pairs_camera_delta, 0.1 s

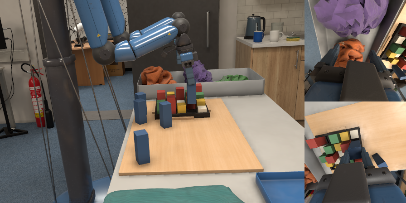R 164 -91 1208, 22 93 30, -5 32 -95, 37. L 153 -231 1595, 6 95 32, -4 32 -95, 94. Base. Camera 480, -6 -95 -32

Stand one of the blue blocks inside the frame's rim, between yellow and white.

R: position x=+2 y=+35 z=+12 rotation rx=+0.1 ry=+0.0 rz=-0.2 grip=-10 | L: position x=+0 y=+0 z=+0 | base forward=+0 left=+0 turn_left=+0.0
